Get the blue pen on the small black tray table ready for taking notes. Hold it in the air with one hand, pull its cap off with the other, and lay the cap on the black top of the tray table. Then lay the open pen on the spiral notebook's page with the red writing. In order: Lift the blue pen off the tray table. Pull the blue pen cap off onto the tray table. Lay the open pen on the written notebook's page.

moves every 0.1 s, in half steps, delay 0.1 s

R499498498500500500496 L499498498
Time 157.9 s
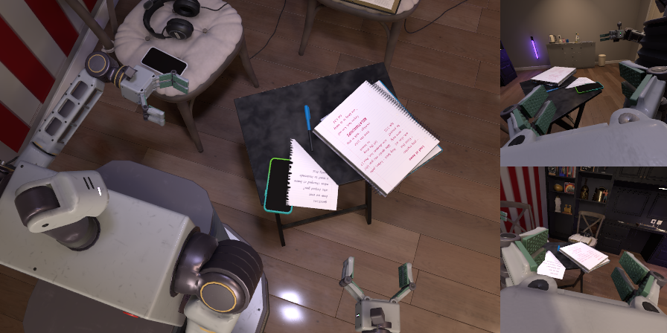C570 R552791294509508599598515490112e450808230 L432808404589508454458474413112e324819350

R497504512497498499500
R495512533496496500491
R492522556491494500500
R489532575487492499490
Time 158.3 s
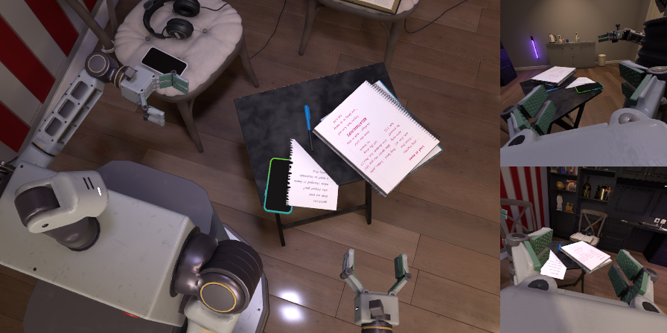C570 R551794299507510599599514492101e450809230 L432808404589508454458474413112e324819350

R488538586485490500500
R487540591485488500490
R486540589485488500500
R484542588485490500491
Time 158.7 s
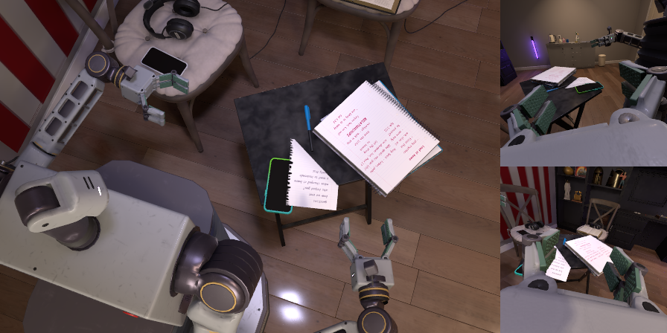C570 R549802319498521598599514499085e456811230 L432808404589508454458474413112e324819350

R480542589485490500500
R478540588485490500492e547516512
R477538587484492498500e543518518
R473540588485496496492
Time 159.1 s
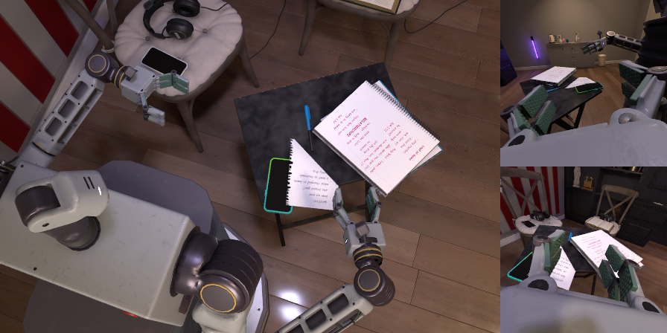C570 R544812339490531594599514506071e465814232 L432808404589508454458474413112e324819350

R470540587486498493500
R468540586486500493493
R466540582488500492500
R463540584488500492492
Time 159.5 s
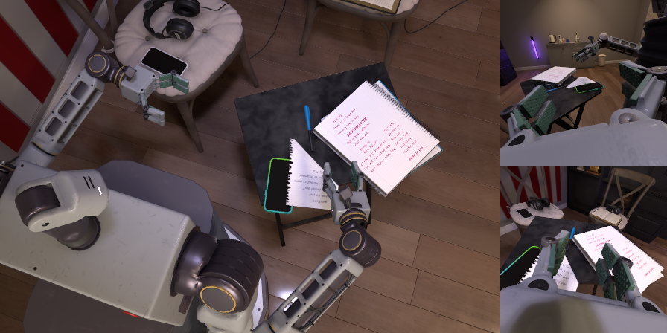C570 R538821359490541591599510506057e472818237 L432808404589508454458474413112e324819349

R463540584488502492500
R461538585487502490493
R462538582488500492500
R464536577489500494497
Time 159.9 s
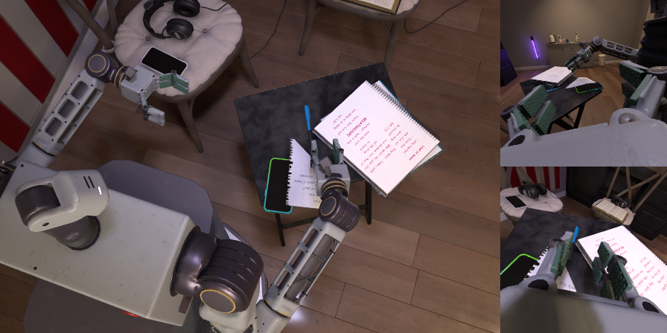C570 R529831378493550586600504505044e475822247 L432808404589508454458474413112e323819349

R471530563490500493500
R477520547493500494500
R487510525
R493504510498500501500 L499496498
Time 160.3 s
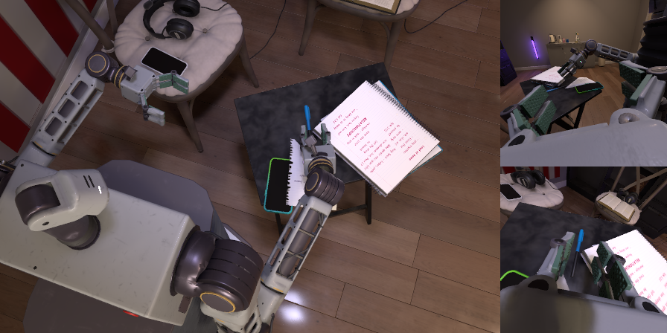C570 R523837390495555583600500506042e476826257 L432808404589508454458474413112e323819349

hold
hold
hold
hold
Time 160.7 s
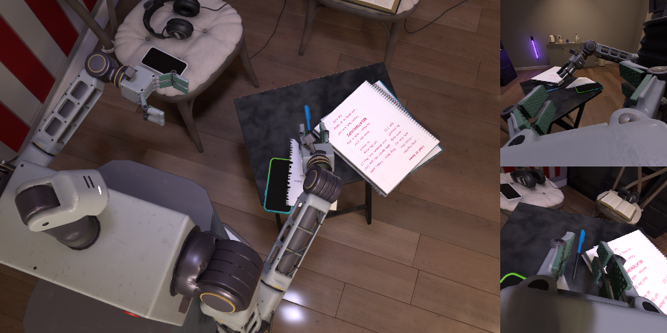C570 R523838391495556583600500506042e476826259 L432808404589508454458474413112e323819349

hold
R500494496
hold
hold
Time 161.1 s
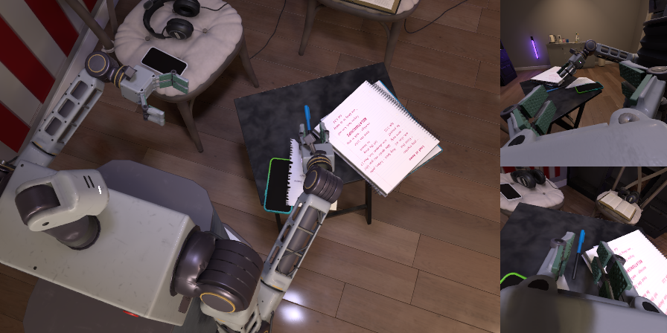C570 R523837391495556583600500506042e476826259 L432808404589508454458474413112e323819349

hold
R499516494502498499477
R500534489504496500500
R499536487504496500500
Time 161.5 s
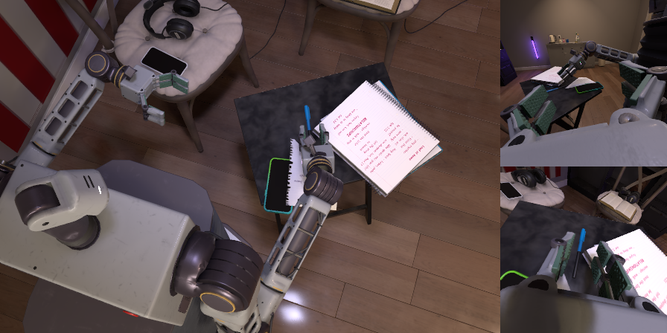C570 R523840390494555583600500507036e475826258 L432808404589508454458474413112e323819349

R500530489504498500500
R499526494
R499526498
R500522500
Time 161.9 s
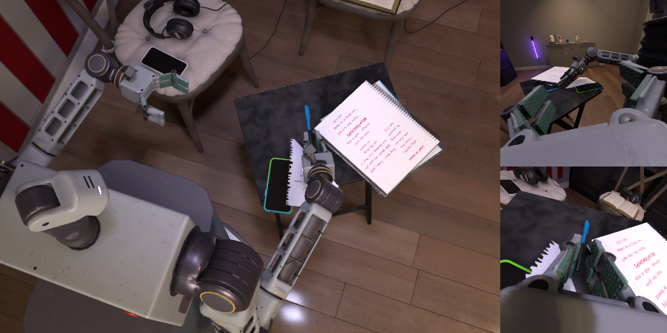C570 R523847389493553585600500508019e474825255 L432808404589508454458474413112e323819349

R499518498
R499510498
hold
hold
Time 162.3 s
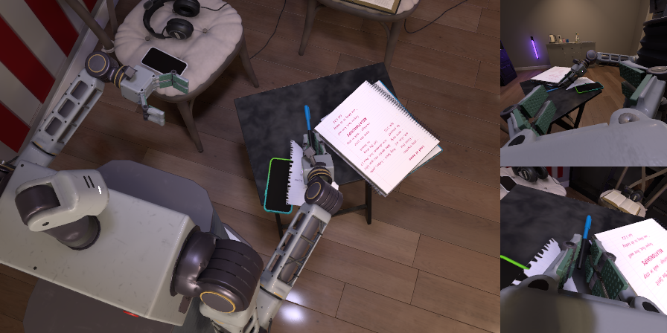C570 R523851389493553585600500508019e474825255 L432808404589508454458474413112e323819349

hold
R499500498
R499502498500500500481
hold
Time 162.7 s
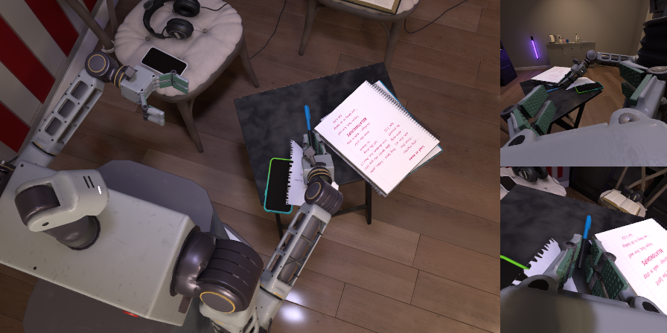C570 R523851389493553585600500508019e474825255 L432808404589508454458474413112e323819349

hold
hold
R501496497 L504498498502500499494
R497476497 L522500506506504504500
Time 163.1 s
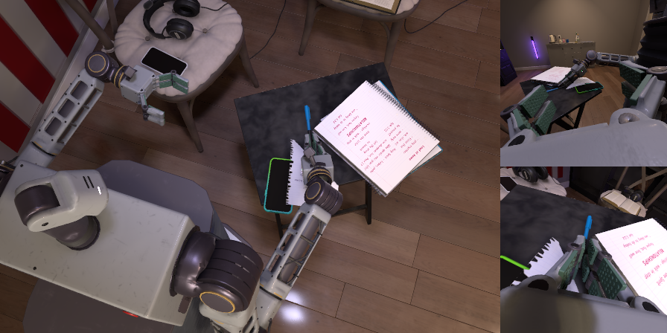C570 R523851389493553585600500508008e474825255 L432808404589508454458475413111e324819350

R493450499499498498500 L545502513512508508483
R491428500500494500500e519500503 L571504522518510512500
R495422498500490500500e535502504 L588506527523512514484
R502440499500480500500 L596506530526514515500
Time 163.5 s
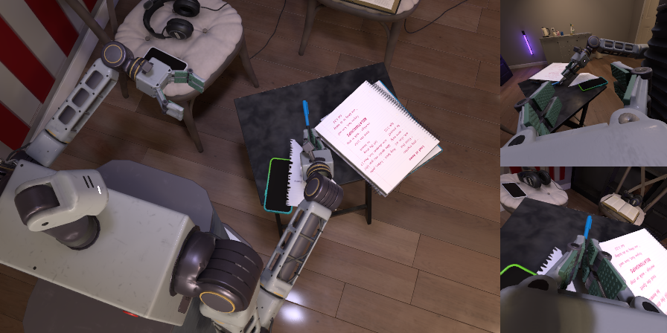C570 R522838388490554584599500512008e477825255 L447809409584520449452482414086e335817363

R508464499500468500500 L596508530527514517484
R513476499501462502500 L597506532527514517500
R514476498503462501500 L597506532529514516484
R514478498502462499500 L595508528529512516500
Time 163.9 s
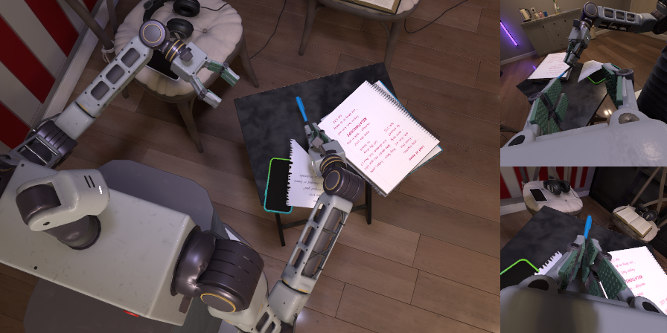C570 R524832389472553580594500533008e490825257 L466811415575537445444491417068e349811377

R514476498500462500500 L594508525529512516488
R516476497500462500500 L587510514523510514500
R516476497500464500500 L579514500517508510494
R514478496500464500500 L573520481511504506500
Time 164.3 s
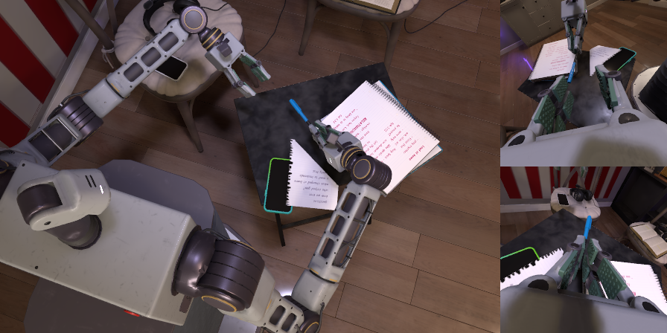C570 R527828388450553569581500559008e506822263 L486814420565554446437499423048e369799388

R512478497499466498500 L564522466
R508482499499474498500 L548520464
R504486498500482500500 L530516469
L512506484
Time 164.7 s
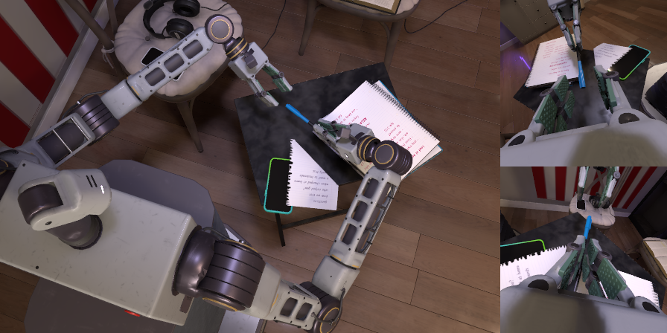C570 R530824388436553555566500576008e517818271 L499819414563557447436500423046e381797387

R499494498500498500500 L503498492500498500497
L497496499
hold
hold
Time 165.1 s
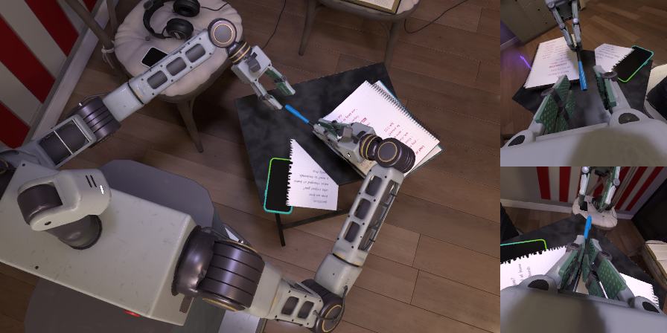C570 R530824388435553554564500577008e519817272 L500820413563557448436500423043e381797386

hold
hold
hold
R496496500 L497494497
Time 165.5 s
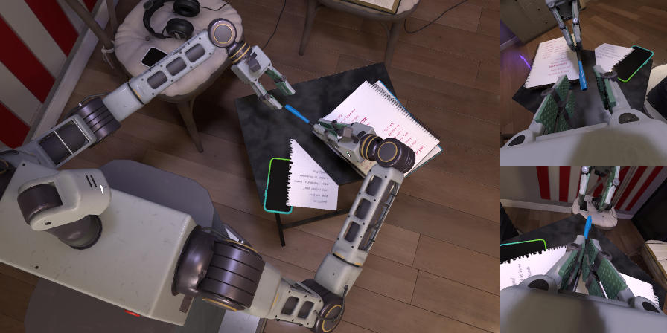C570 R530824388435553554564500577008e519817272 L500820413563557448436500423043e381798386

hold
hold
L497496499
hold
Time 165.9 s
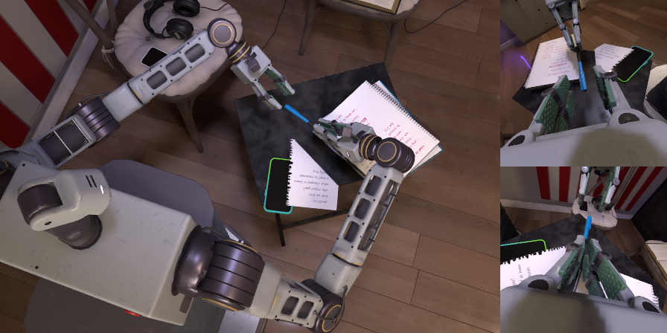C570 R530824388435553554564500577008e519818272 L500820412563557448437500423043e381798386

L499496498500500500494
L512504488
L528512479502500499491
L533514477
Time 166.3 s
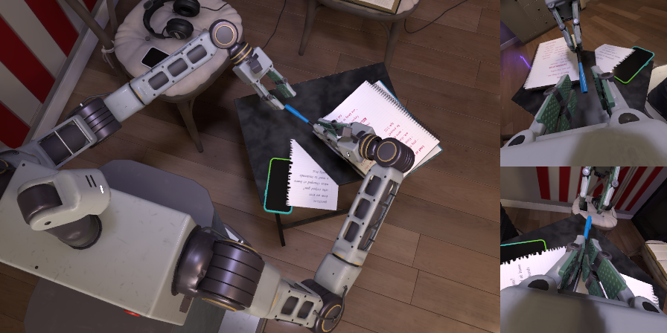C570 R530824388435553554564500577008e519818272 L502821411563557448436500423035e382798385

L530510478503500501500
L516504486
L504498494
L497498499
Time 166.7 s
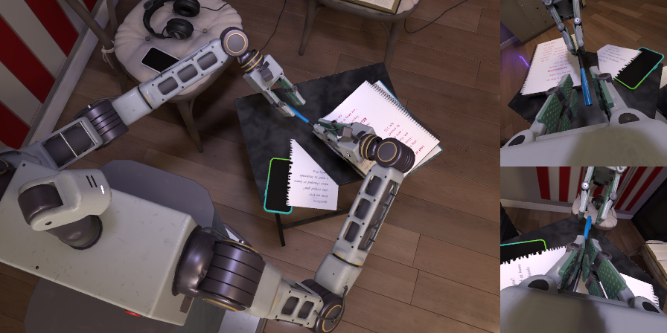C570 R530824388435553554564500577008e519818272 L508823408563558449436500423032e387797384

hold
hold
L497498499
L497502499500500500468
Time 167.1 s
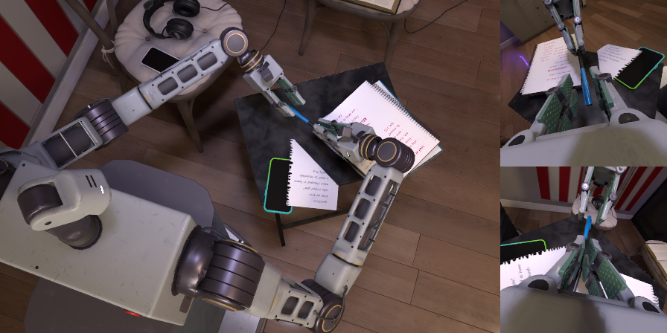C570 R530824388435553554564500577008e519818272 L508823408563558449436500423032e387797384

hold
hold
hold
hold
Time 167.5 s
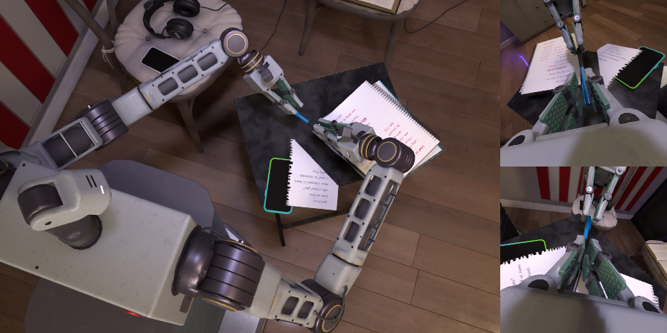C570 R530824388435553554564500577008e519818272 L508824408563559449436500423014e387797383

L491496504
L484496509
L479498516
L479496516
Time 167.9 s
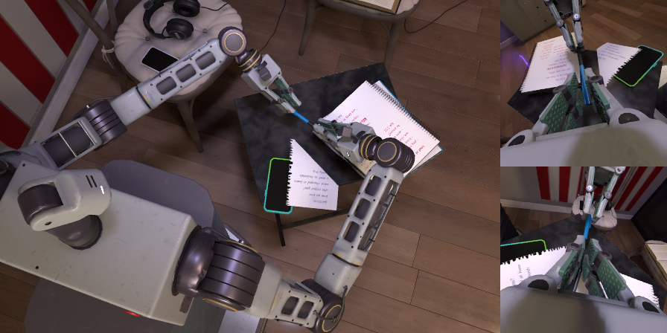C570 R530824388435553554564500577008e519818272 L506824409563559449437500423014e386797384

L473496518
L467496523
L467496525
L474496520
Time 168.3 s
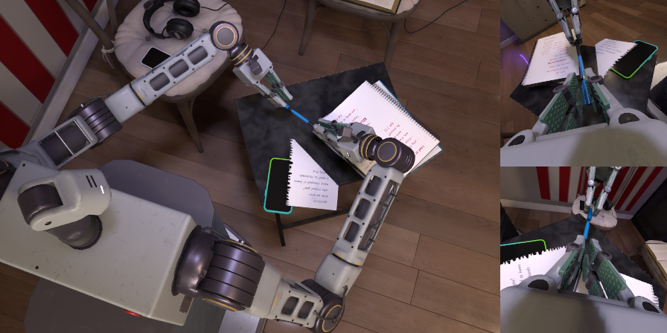C570 R530824388435553554564500577008e519818272 L500824414563559449437501423014e382798385

L483496512
hold
hold
R520502496500506500500 L515514500499492498500
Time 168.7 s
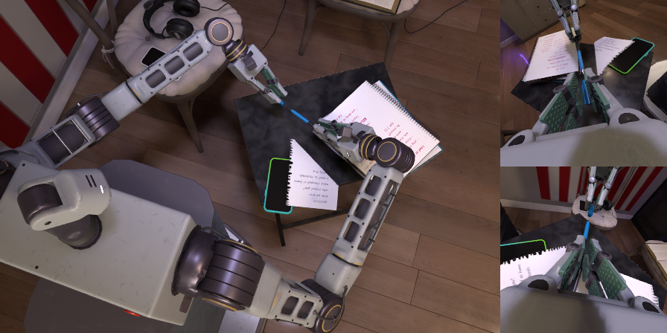C570 R530824388435553554564500577008e519818272 L498824416563558449436500423014e381798386

R547506493500512500500 L535534504499482498500
R574512489500520500500 L553552505499472498500e521508482
R590516487500526500500 L560564507499466498500
R597518486502528499500 L549566507499470498500
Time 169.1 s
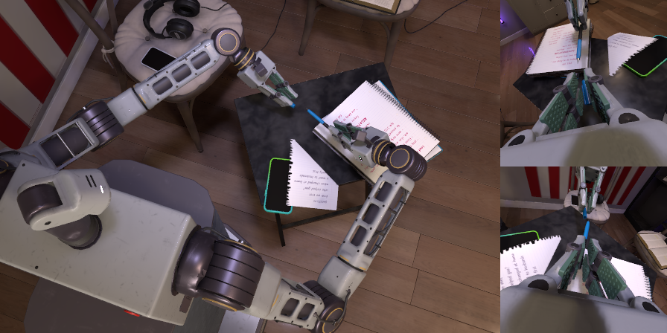C570 R543826387441553561572500569008e520817271 L506833418570558458449500414014e384799384

R597516486501528497500 L532560503499480498500
R594516485499528498500 L514552503
R590514487499528498500 L504544500502496499500
R570510489499522498500 L499534498
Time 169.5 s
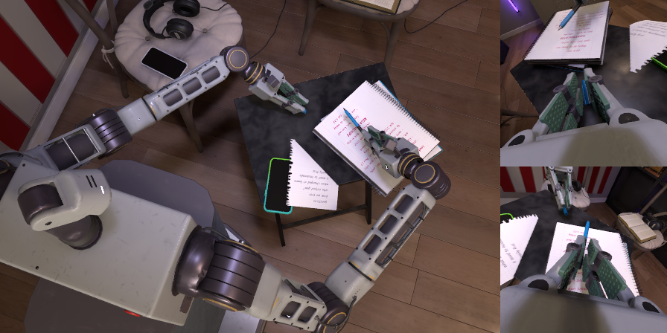C570 R564831384455553572585500553008e521816270 L513846419575557466459500409014e389801379

R547506493499514498500 L498526496500498500516
R523502497499508498500 L497512499500500500500
hold
R497496499
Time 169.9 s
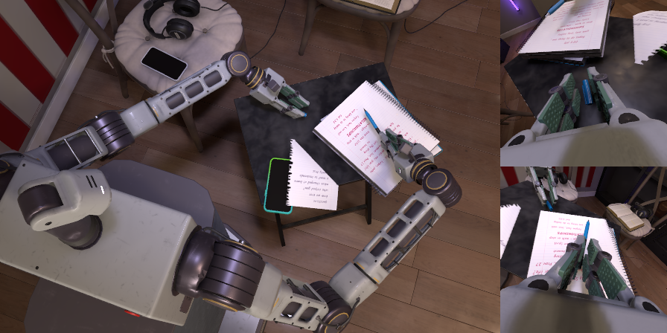C570 R573833383462553576589500545008e523815270 L513851419575557466459500409029e391801377

hold
hold
R497514499 L491474500
R497532499503500501500 L486448502501500502517
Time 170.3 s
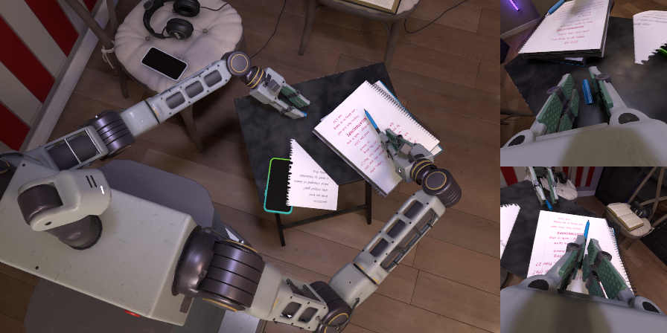C570 R573834383462554576589500545008e522815270 L513850419575557466459500409030e390801378

R497532499 L475428507
R497522499 L464422512500500500540
R497516499 L452422519500500500538e457496526
R498514501 L444424522500500500540
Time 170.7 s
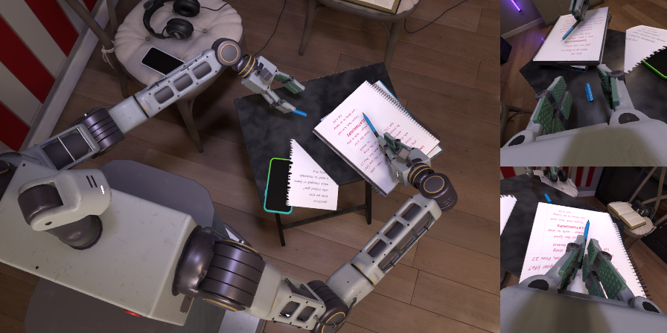C570 R573840383462552576589500545008e521816271 L507836421575558467460500408065e383802380

R498508501 L452438519497502499526
L464456513497502499500
R499500498 L482478508
L495492502
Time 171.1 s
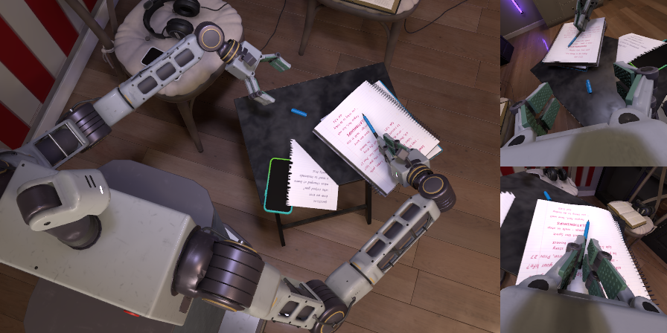C570 R573842383462552576589500545008e520816271 L498825425575557467460500408100e374802384

hold
hold
hold
R497500499499500498520
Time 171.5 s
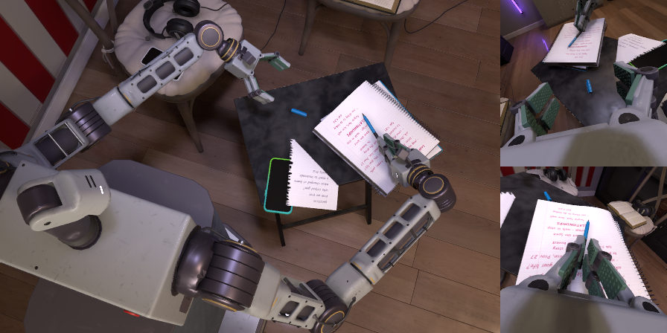C570 R573842383462552576589500545008e521816271 L498824425575557467460500409100e374802384

hold
hold
R495500498498500501500
R497496497
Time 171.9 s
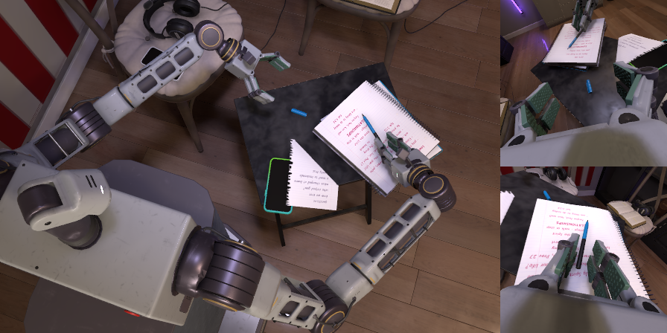C570 R573842383462552576589499545027e521816271 L498825425575557467459500409100e374801384

R498476495
R501450488500500500517
R507428477499500498500
R513420466499500498540
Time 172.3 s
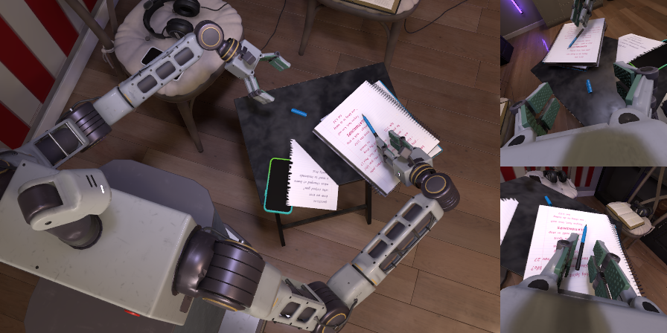C570 R574835381463553576590500544034e521816270 L498825425575557467459500409100e374802384

R519420454500500500540
R521424447501500502540
R519438453500498500523
R512456468500498500500
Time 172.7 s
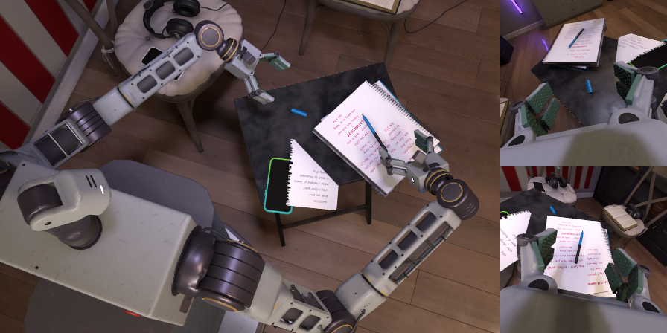C570 R579819371463553576590500544098e525813265 L498825425575557467459500409100e374802384

R506478484
hold
R497496499 L497496499
hold
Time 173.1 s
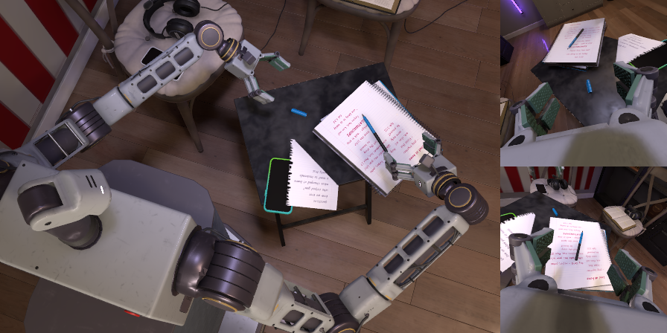C570 R580815368463553576590500544100e527811263 L498825425575557467459500409100e374802384

hold
hold
hold
hold
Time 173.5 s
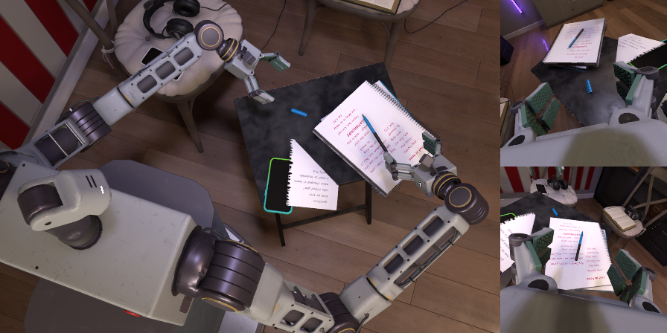C570 R580815368463553576590500544100e527811263 L498824425575557467459500409100e374802385

hold
hold
hold
hold
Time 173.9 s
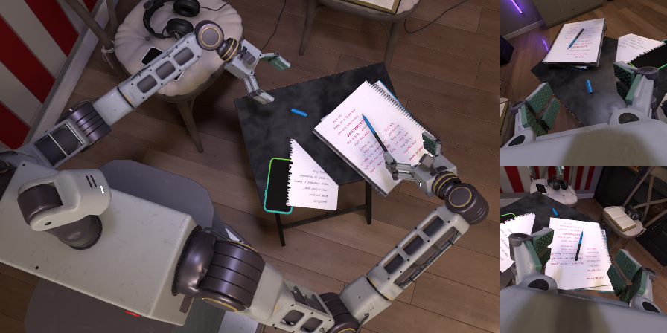C570 R580815368463553576590500544100e527811263 L498824425575557467459500409100e374802385

hold
hold
hold
hold
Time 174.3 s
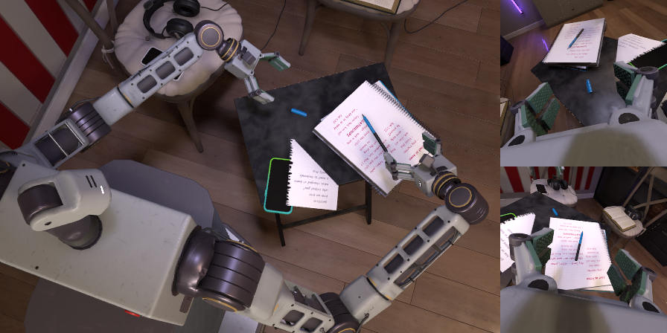C570 R580815368463553576590500544100e527811263 L498824425575557467459500409100e374802385

hold
hold
hold
hold
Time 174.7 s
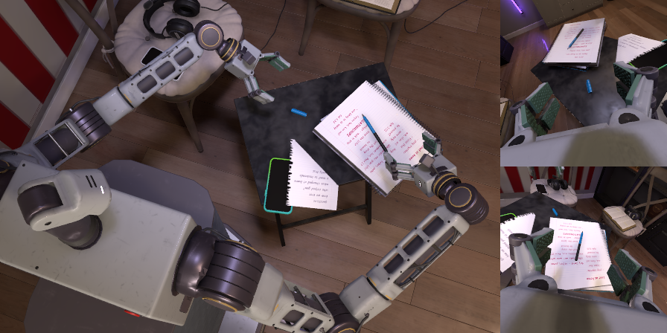C570 R580815368463553576590500544100e527811263 L498824425575557467459500409100e374802385

done
